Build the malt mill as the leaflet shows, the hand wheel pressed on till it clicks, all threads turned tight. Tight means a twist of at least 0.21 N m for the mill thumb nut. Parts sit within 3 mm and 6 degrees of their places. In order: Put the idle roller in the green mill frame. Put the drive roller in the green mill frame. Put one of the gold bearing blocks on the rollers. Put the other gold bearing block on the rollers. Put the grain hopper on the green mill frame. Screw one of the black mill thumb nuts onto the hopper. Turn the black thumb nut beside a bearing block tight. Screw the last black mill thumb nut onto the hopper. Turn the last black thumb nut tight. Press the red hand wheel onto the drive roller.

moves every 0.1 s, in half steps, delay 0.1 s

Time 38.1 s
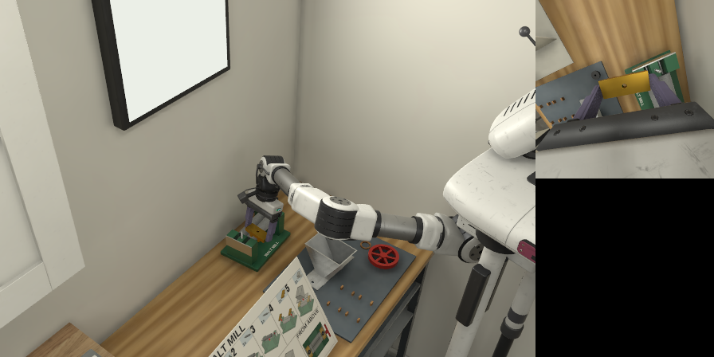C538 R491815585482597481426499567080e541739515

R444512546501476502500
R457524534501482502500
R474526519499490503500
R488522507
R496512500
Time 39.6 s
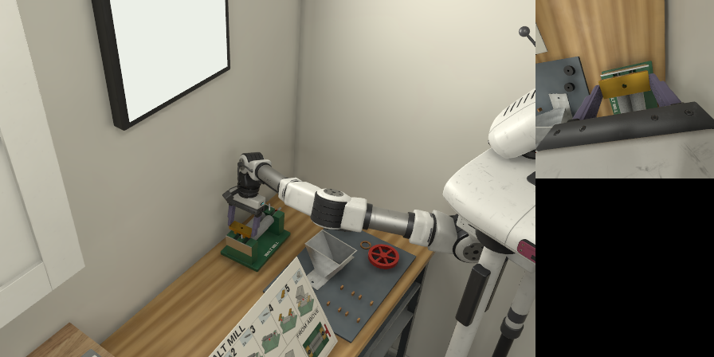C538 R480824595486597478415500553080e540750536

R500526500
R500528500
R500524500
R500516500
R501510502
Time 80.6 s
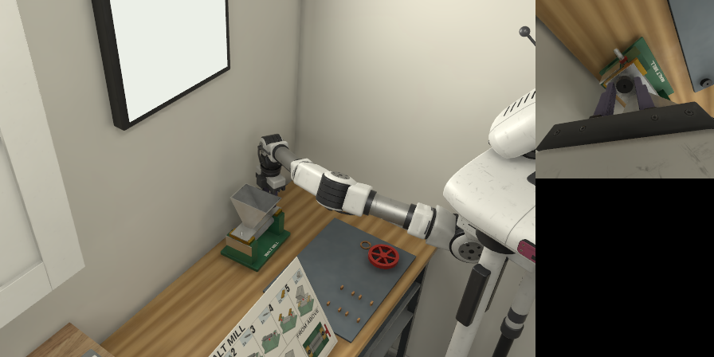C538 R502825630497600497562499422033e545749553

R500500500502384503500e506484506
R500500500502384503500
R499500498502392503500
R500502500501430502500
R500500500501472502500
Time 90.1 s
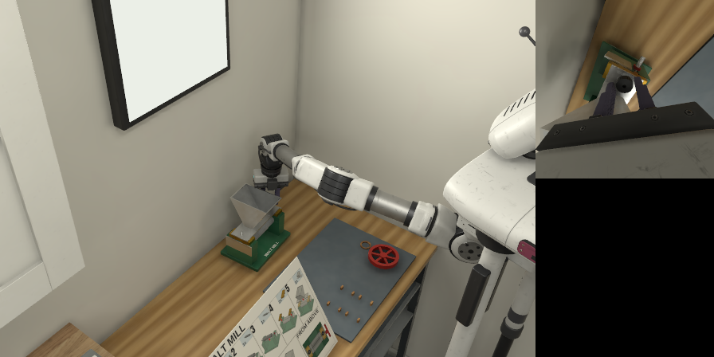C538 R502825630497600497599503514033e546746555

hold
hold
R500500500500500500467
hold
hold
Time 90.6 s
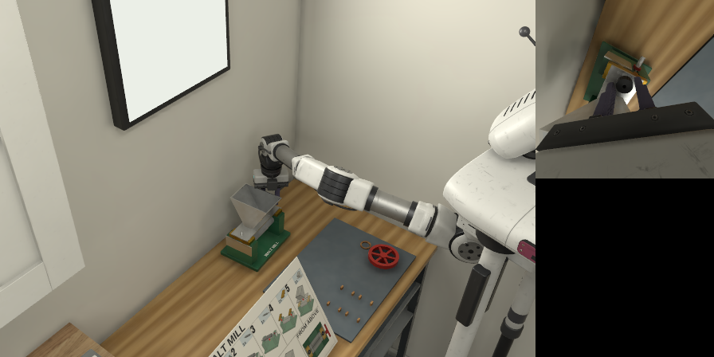C538 R502825630497600497599503514033e546746555

hold
R500500500
hold
R500500500499524498500
R500500500499568498500
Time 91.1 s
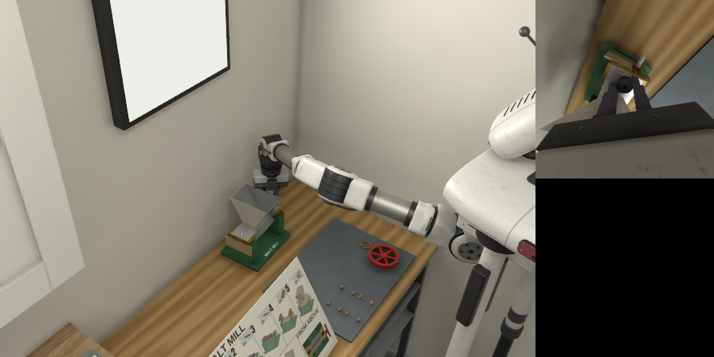C538 R502825630497600497599503513026e546746555

R500500500498602497500
R500500500497616495500
R500500500497616495500
R500500500497616495500
R500500500497616495500
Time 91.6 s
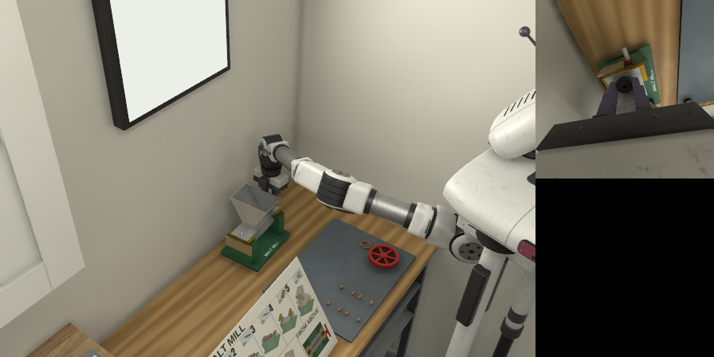C538 R502825630497600498570501429026e546748553

R500500500497616495500
R500500500495616496500
R500500500495618496500
R500500500496618498500
R500500500496616498500
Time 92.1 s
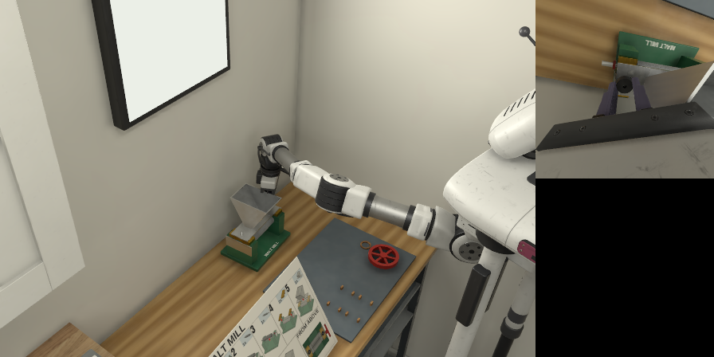C538 R502825630498600498473497404026e545751553

R500500500496616498500
R500500500496616498500
R500500500496616498500
R500500500496616498500
R500500500497616495500
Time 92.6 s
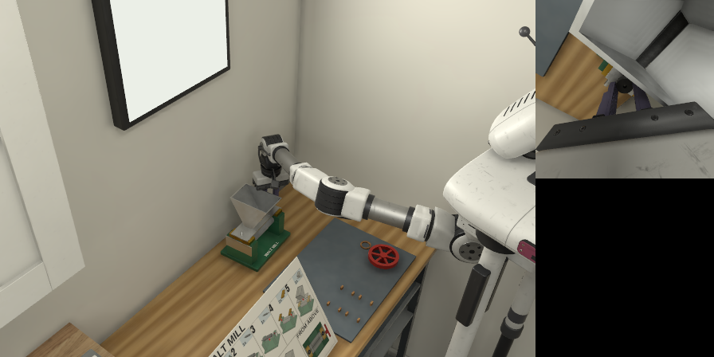C538 R502825630497600498404496474026e544753552

R500498500497616495500
R500498500497618495500
R500498500497618495500
R500500500497616495500
R500500500497616495500
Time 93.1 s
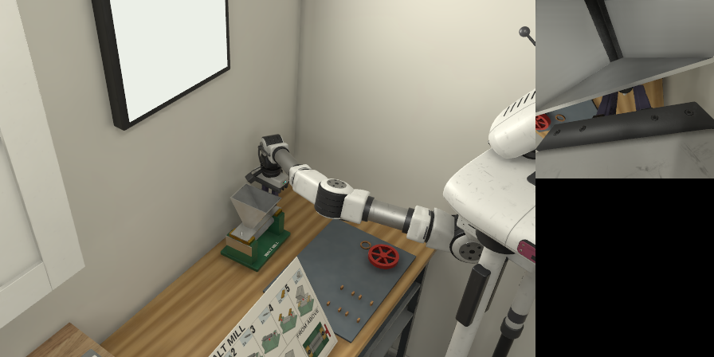C538 R502825630497600498429500570026e544754551

R500500500495616496500
R500500500495616496500
R500500500496616498500
R500500500496616498500
R500500500495616496500
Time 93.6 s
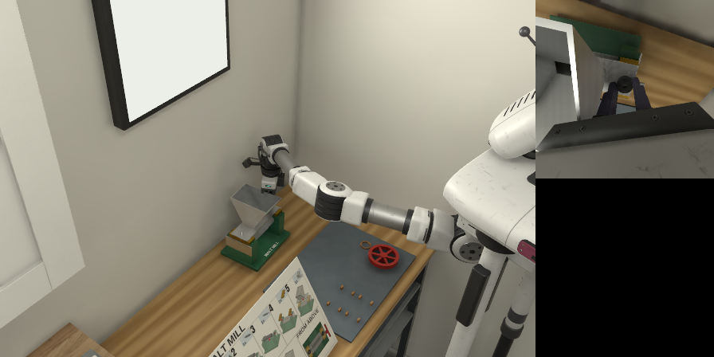C538 R502825630497600498524502597026e544756551

R500498500495616496500
R500498500496592498500
R500498500498548501500
R500498500500514500500
hold
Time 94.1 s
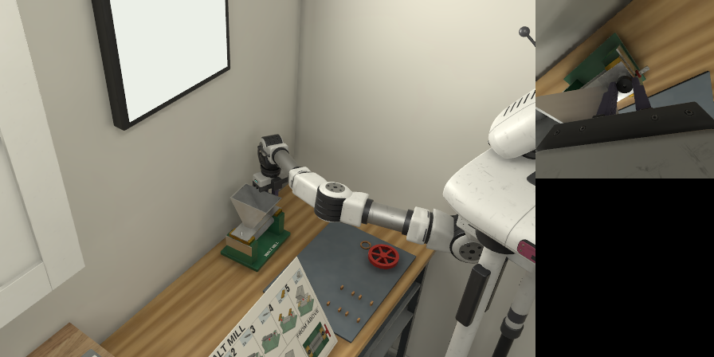C538 R502825630498600498583503556026e544757551

hold
R500498500500500500510
R500498500500500500507
hold
hold
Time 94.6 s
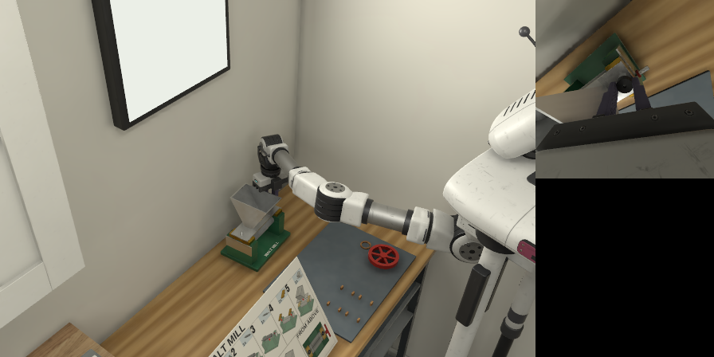C538 R502825630498600498583503556026e544757551

hold
hold
R500502500500476500500
R500502500501432502500
R500500500502398503500
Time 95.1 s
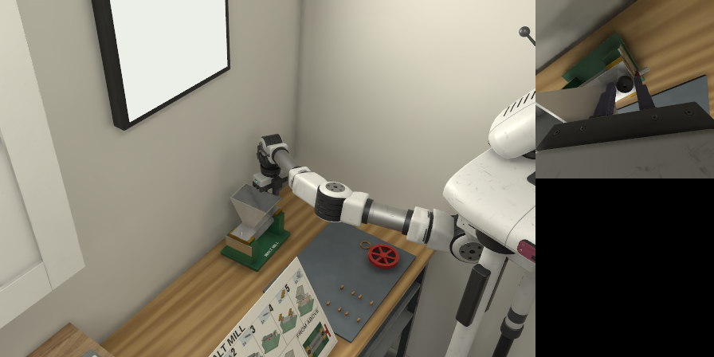C538 R502825630498600497575503566033e544757551

R500500500502386503500
R500500500502384503500
R500500500502382503500
R501500502502382503500
R502500499502384503500
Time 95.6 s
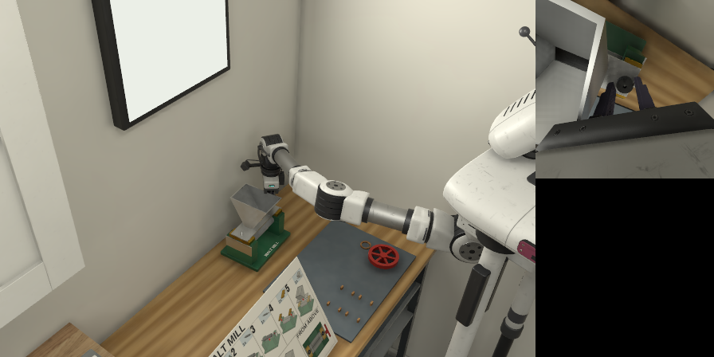C538 R502825630497600497483502599033e544756551

R500500500502384503500
R499500498502384503500
R500500500502384503500
R500500500502384503500
R500500500503384505500e501486502
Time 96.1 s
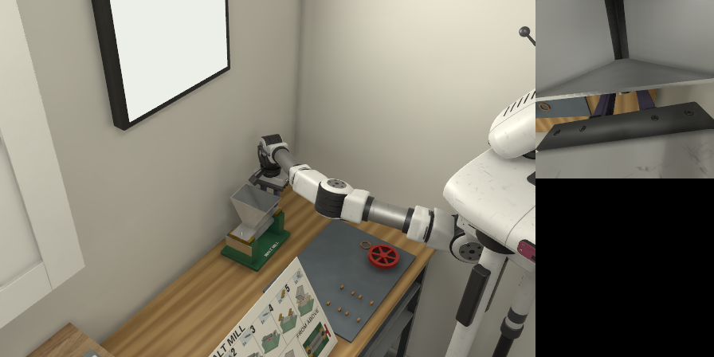C538 R502825630498600497407499536033e544755552

R500500500503384505500
R500498500502384503500
R500500500504384502500
R500500500502384503500
R499500498502384503500
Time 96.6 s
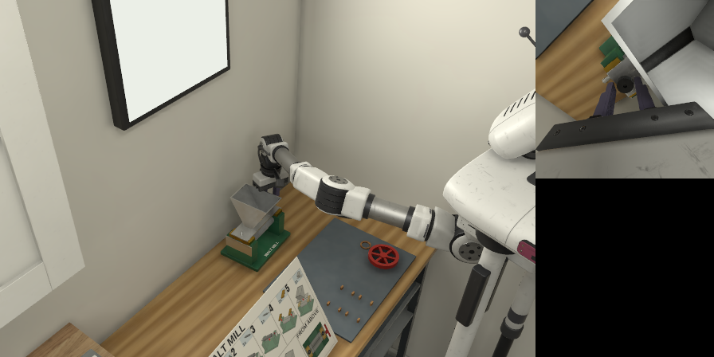C538 R502825630498600497422497438033e545752552

R500500500502384503500
R500500500503384505500
R500500500502384503500
R500500500502384503500
R500500500502384503500
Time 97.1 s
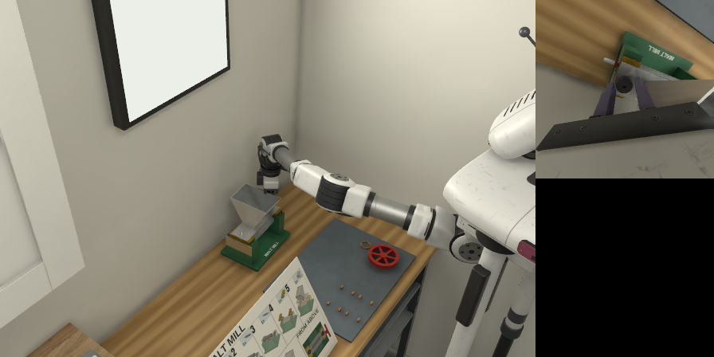C538 R502825629498600497514498401033e545750553

R500500500502384503500
R501500502502384503500
R500500500502382503500
R500500500502382503500
R500498500502384503500
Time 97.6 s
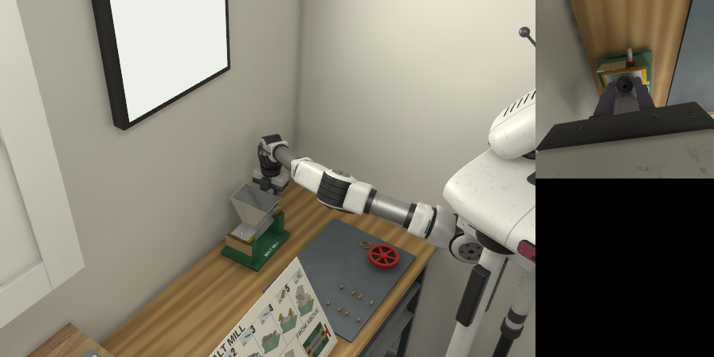C538 R502825630498600497593501463033e546748554

R500500500502410503500
R500500500501454502500
R499500498500486500500
R500500500
hold
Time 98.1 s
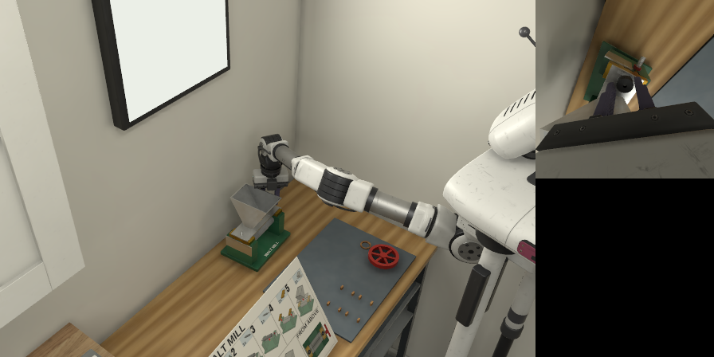C538 R502825630498600497599503514033e546746554

R500500500500502500467
R500500500
R500500500500500500500
hold
hold
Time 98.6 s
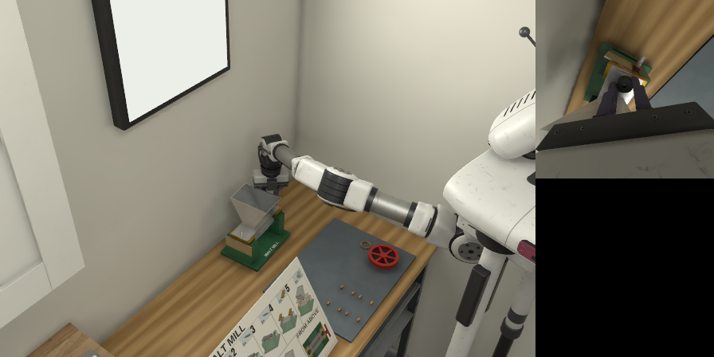C538 R502825630498600497599503513026e546746554

hold
R500500500500524500500
R500500500499568498500
R500500500498604497500
R500500500498616497500
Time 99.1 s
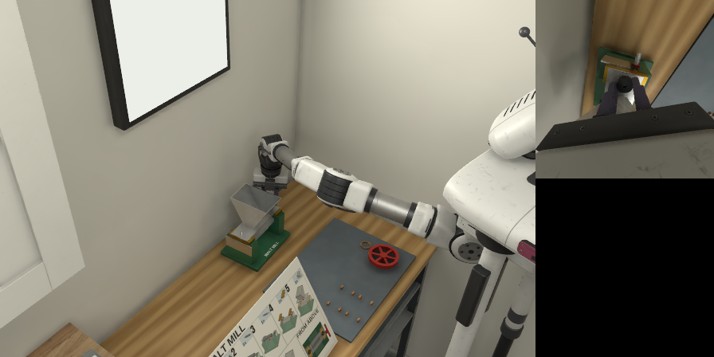C538 R502825630497600497598502483026e546747554

R500500500497616495500
R500500500497616495500
R500500500497616495500
R500500500495616496500
R500500500495616496500
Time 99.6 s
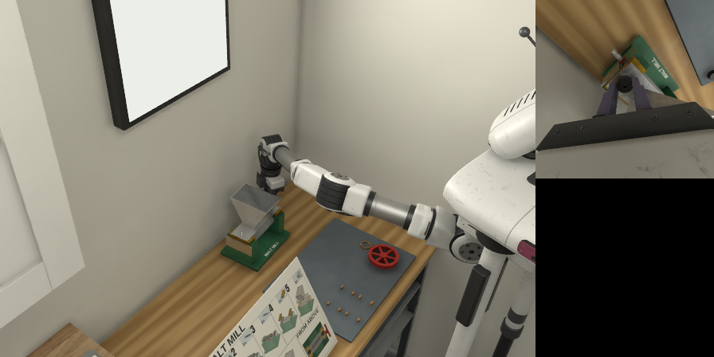C538 R502825630497600498535499406026e545750553

R500500500495616496500
R500500500497616495500
R500500500498618497500
R502500499496618498500
R502500499496616498500
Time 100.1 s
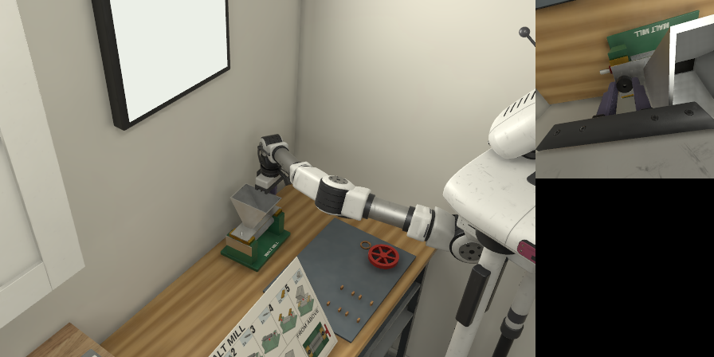C538 R502825630497600498437497423026e545752552

R502500499495616496500
R500500500495616496500
R500500500497616495500
R500500500498616497500
R500500500498618497500
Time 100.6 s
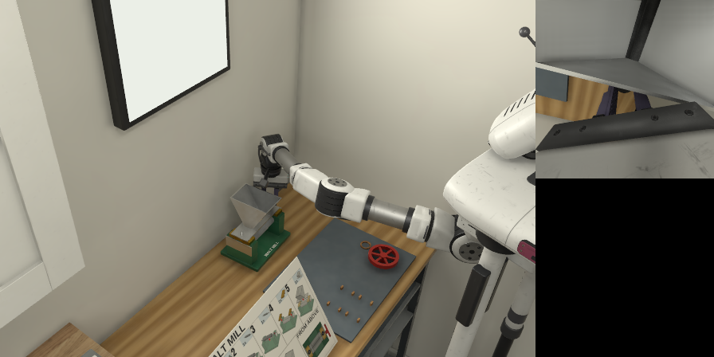C538 R502825630497600497401498515026e544754552

R500500500497618495500
R500500500497616495500
R500500500497616495500
R500500500495616496500
R500500500495616496500
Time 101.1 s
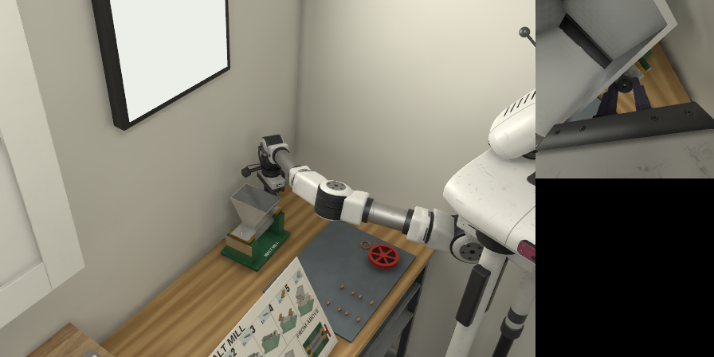C538 R502825630497600498464501593026e544755551

R500500500495616496500
R500500500495616496500
R500500500496616498500
R500500500496618498500
R500500500496594498500
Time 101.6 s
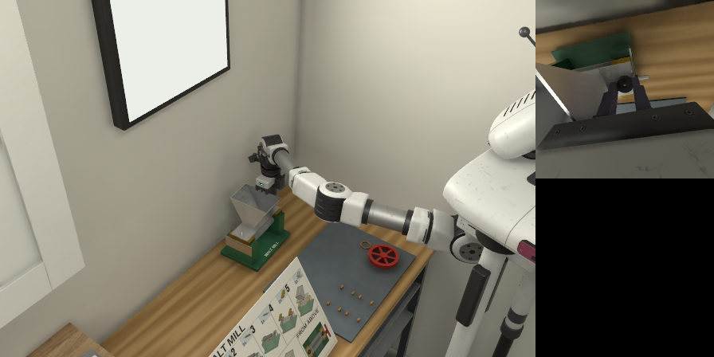C538 R502825630498600498561503579026e544757551

R500500500497548499500
hold
hold
R500500500500502500510
R500500500500502500507
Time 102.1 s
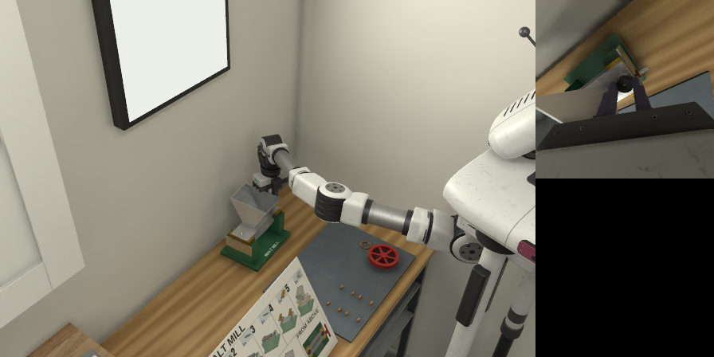C538 R502825630498600498582503556026e544757551

hold
hold
hold
hold
R500500500498494501500
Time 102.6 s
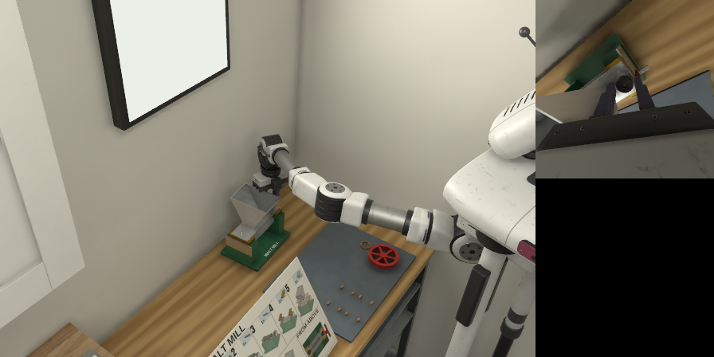C538 R502825630498600498583503556033e544757551

R500500500501458502500
R500500500502418503500
R500500500502396503500
R500498500502390503500
R500500500502390503500
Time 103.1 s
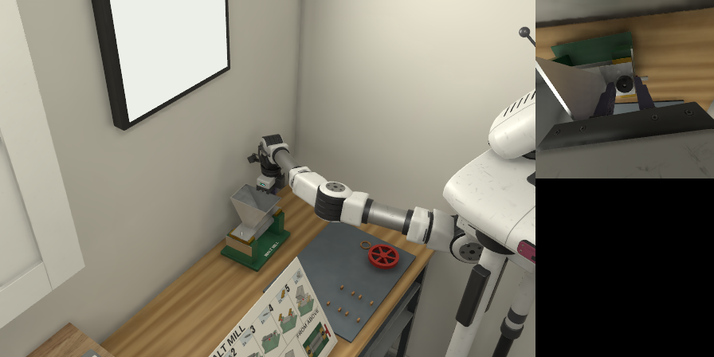C538 R502825630497600497539504592033e544757551

R500500500502390503500
R500500500504392502500
R500500500504392502500
R500500500502390503500
R500500500502390503500e502488503
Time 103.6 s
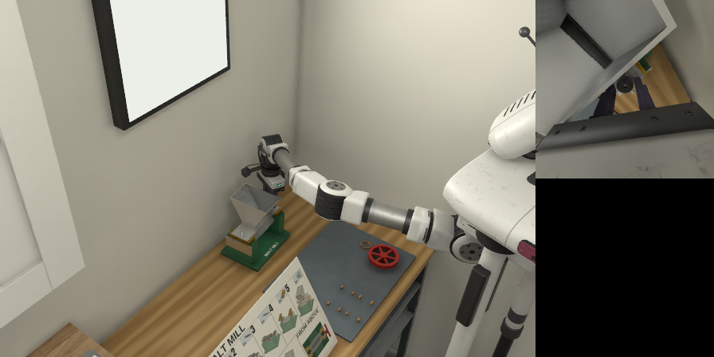C538 R502825630497600497445501584033e544756551

R500500500502390503500
R500500500502392503500
R500500500502392503500
R500500500504390502500
R500500500504390502500
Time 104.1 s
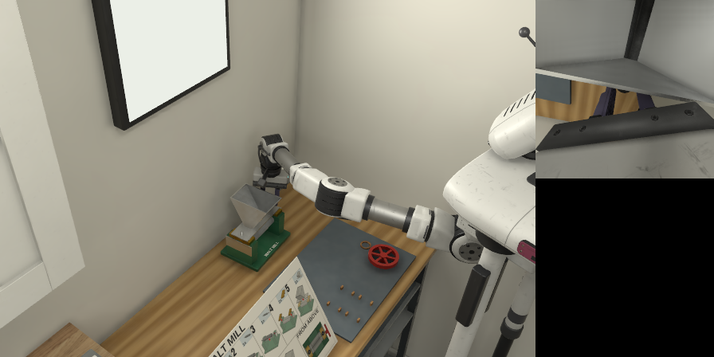C538 R502825630497600497400497501033e544754552

R499500498502392503500
R500500500502392503500
R500500500502390503500
R500500500502390503500
R500500500502390503500
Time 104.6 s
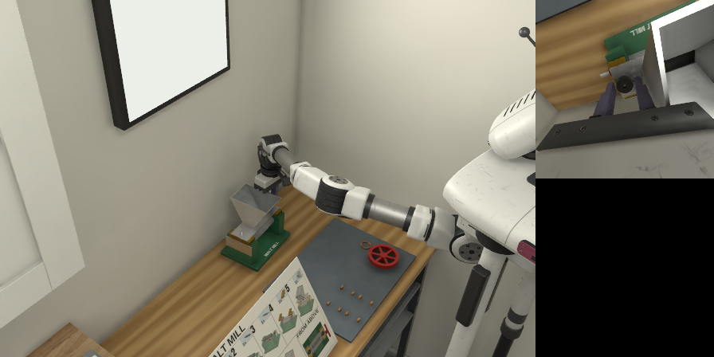C538 R502825630498600497443496418033e545752552

R500500500502392503500
R500500500502392503500
R500500500502390503500
R500498500502398503500
R500498500501434502500
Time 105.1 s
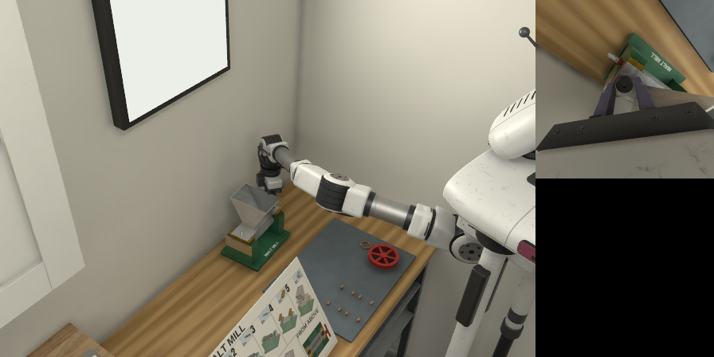C538 R502825630498600497536498407033e545750553

hold
R501502502500496500500
hold
R500500500
R500500500500500500467
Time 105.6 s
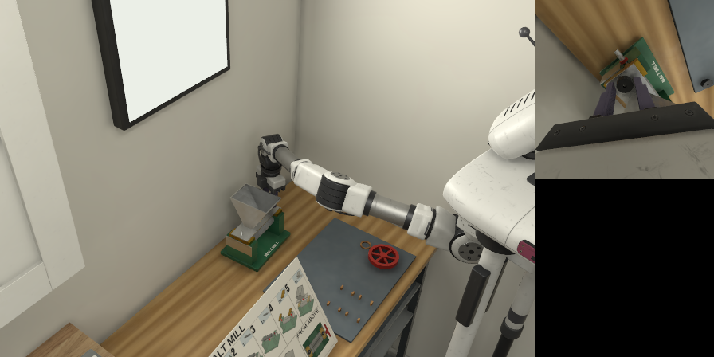C538 R502825630497600497554499416033e545750553

hold
R500500500
hold
hold
hold
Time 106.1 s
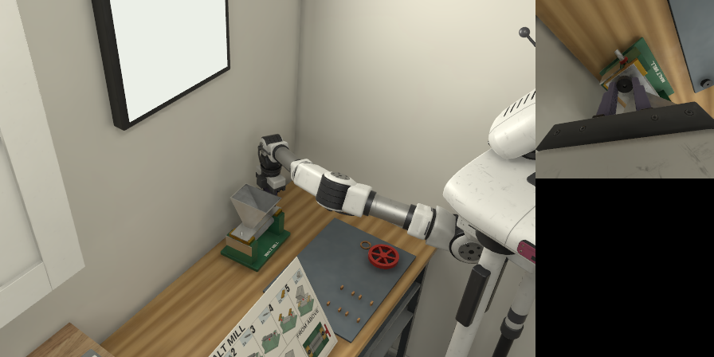C538 R502825630498600497554499416026e545750553

R500500500500506500500
R500500500499534498500
R500500500499566498500
R500500500499582498500
R500500500498586497500
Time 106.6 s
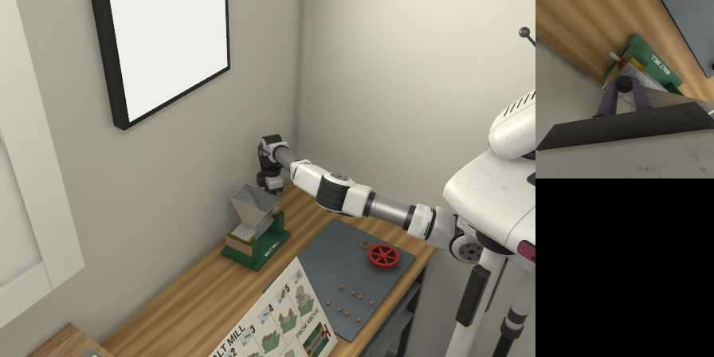C538 R502825630497600498528498404026e545750553

R500500500498588497500
R500500500496582498500
R500500500499554498500
hold
R500500500500506500500
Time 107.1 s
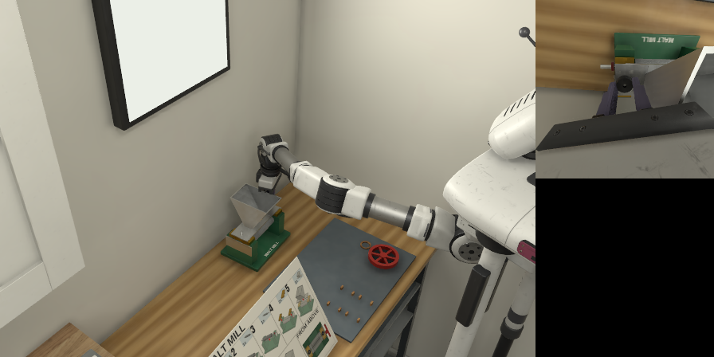C538 R502825630498600497468497405026e545752553

hold
R502500499500502500510
R502500499500502500507
hold
hold
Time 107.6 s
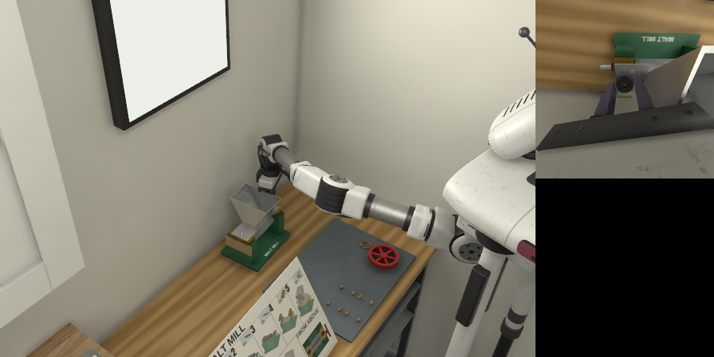C538 R502825630498600497468497405036e545752552

R500498500
R503490501
R511478498500498500500
R529474489500492500500
R548474479500484500500
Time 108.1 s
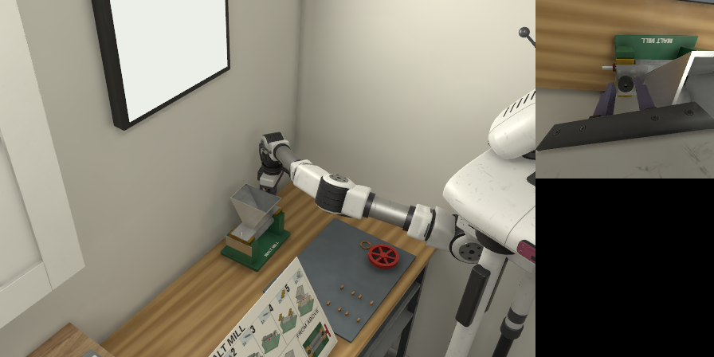C538 R504822629498600497468497405033e545750552

R568474465500474500500
R576474448502466499500
R572478427501462497500
R562486410501460497500e500444408
R541496399501460497500
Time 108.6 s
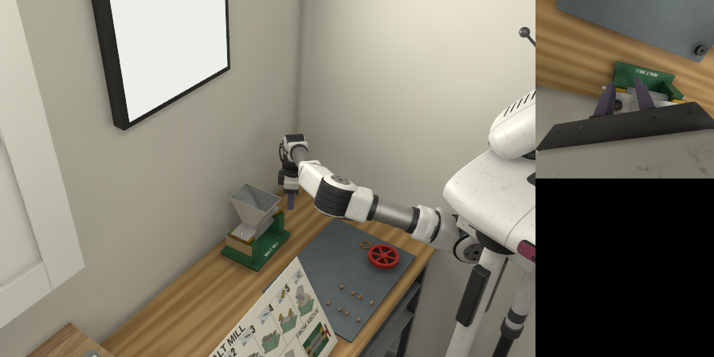C538 R521816616498600498494498400033e542738535

R520508391501460497500
R495520390501460497500e502498400
R480530392501460497500e501522398
R466538399502462499500e504526411
R459544403500462500500e508520425
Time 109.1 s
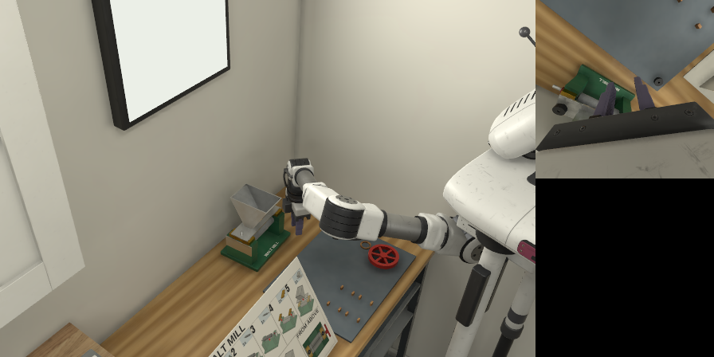C538 R522821589500600499529499404033e543733509

R454550411500462500500
R453556416500462500500
R457558430500464500500
R465556444500468500500
R476550461500476500500
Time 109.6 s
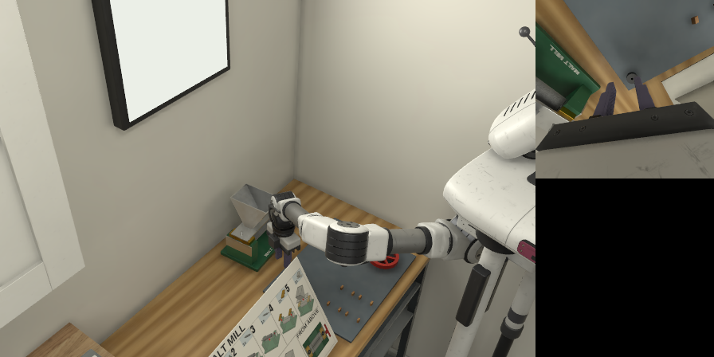C538 R511834568500600500559499419033e545739494

R485542472500484500500
R491530485501492502500
R497520492
R502510499500500500500
R501504502
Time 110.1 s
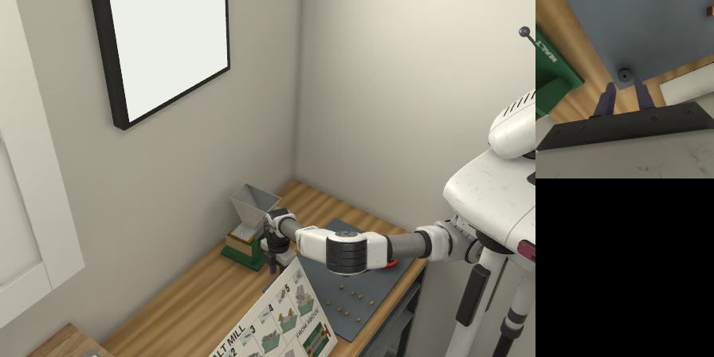C538 R508843562500600500567500426033e545744491

hold
hold
hold
R500514500500500500513
R501530502
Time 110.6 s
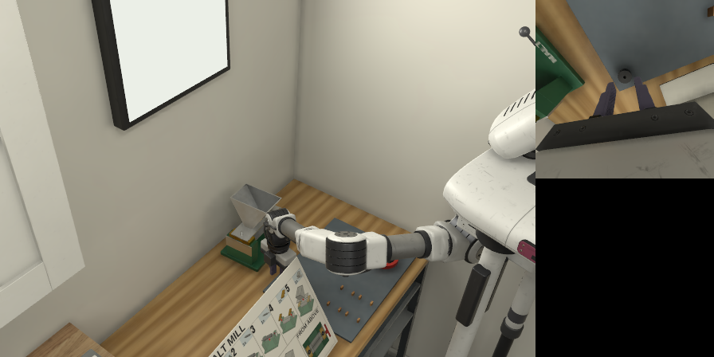C538 R508843563500600500567500426033e545744491

R501542502
R500544500
R500534500
R500520500
hold
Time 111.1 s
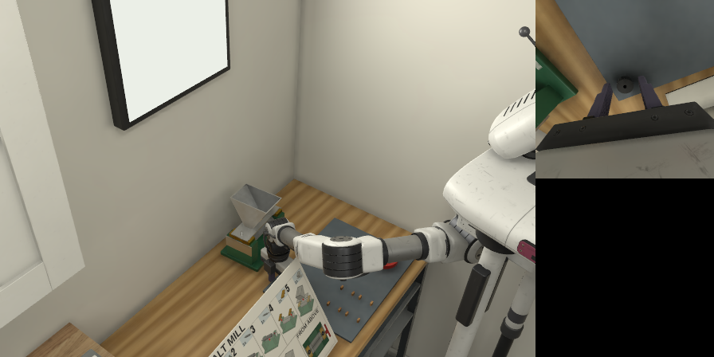C538 R508853563500600500567500426046e544750493

hold
hold
R500500500500500500460
R500500500500500500460
R500500500500500500460
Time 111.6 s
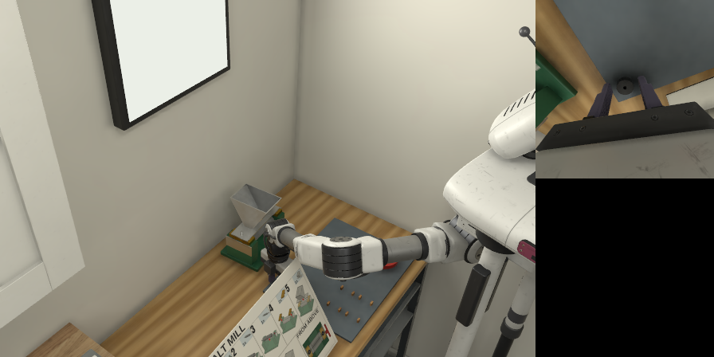C538 R508853563500600500567500426046e544750493

hold
hold
R500500500500500500465
hold
hold
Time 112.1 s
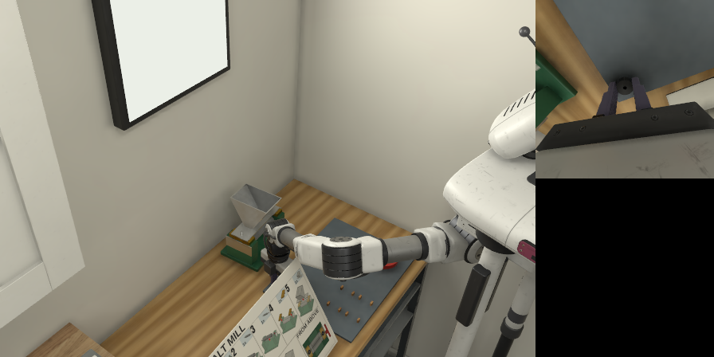C538 R508853563500600500567500426026e544750493

R500492500500498500500
R498478501
R496460505500492500500
R494448509500482500500
R486432516500474500500
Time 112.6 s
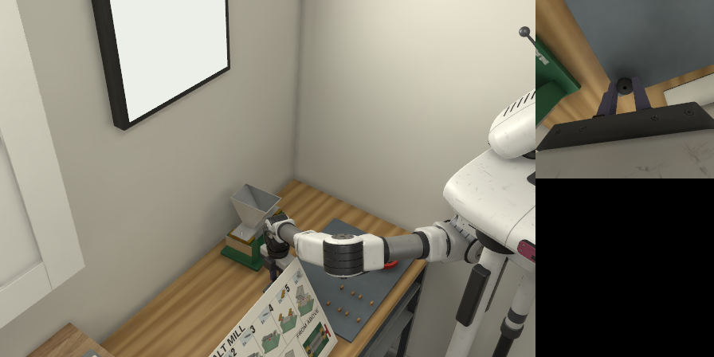C538 R508848564500600500570500429026e544748493

R479418523500468500500
R470408531500464500500
R462408538500462500500
R456412546500462500500
R449422555500464500500
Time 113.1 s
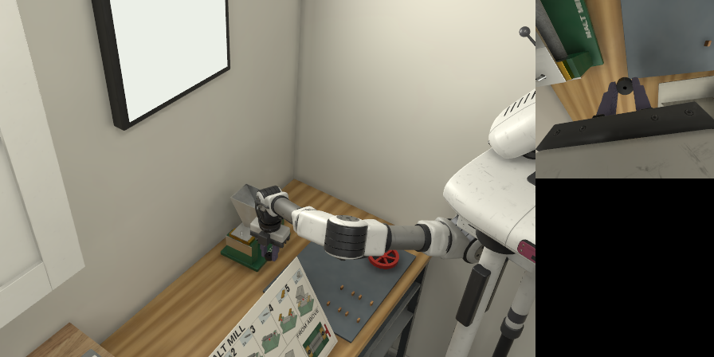C538 R501826571500600500588500453026e545737497

R445438563498464501500
R440458570498464501500
R441480572500466500500
R446502564500468500500
R456518551499474503500
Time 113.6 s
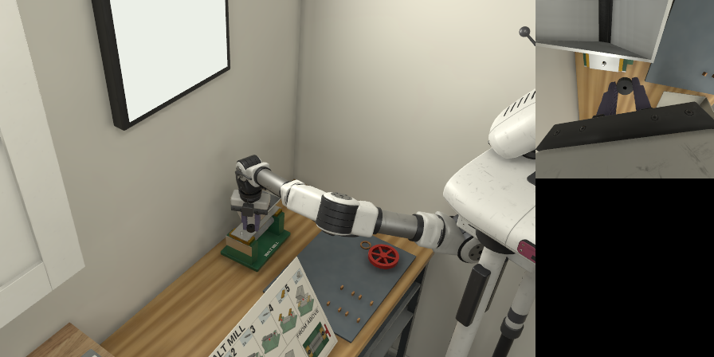C538 R486814588500600500599500483026e542737516

R468526539499482503500
R480526524499490503500
R490522511
R495512503501498502500
R498504501
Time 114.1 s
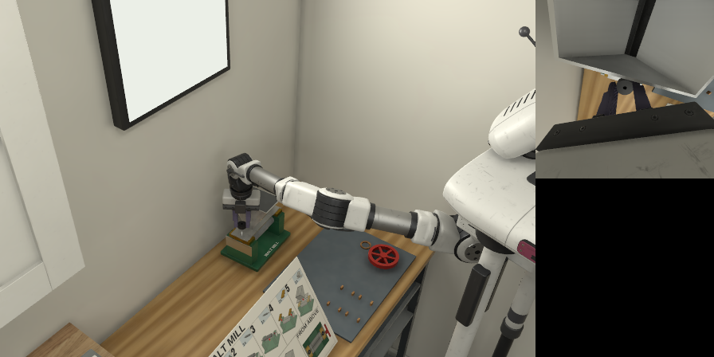C538 R480819595499600500600501495026e540744530

hold
hold
hold
hold
R500508500
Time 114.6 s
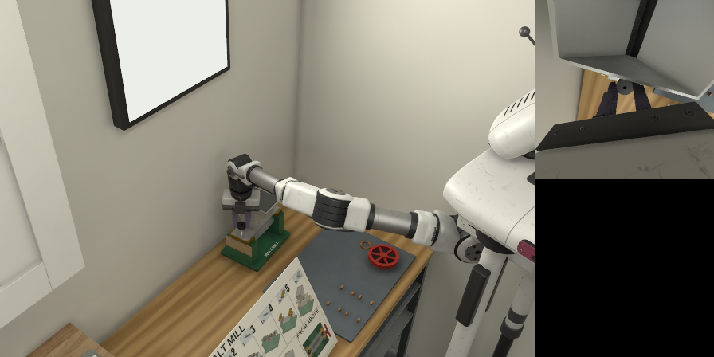C538 R480819595499600500600501496026e540744530

R500516500501500497500
R500520500
R501518502500500500500
R500518500
R500518500
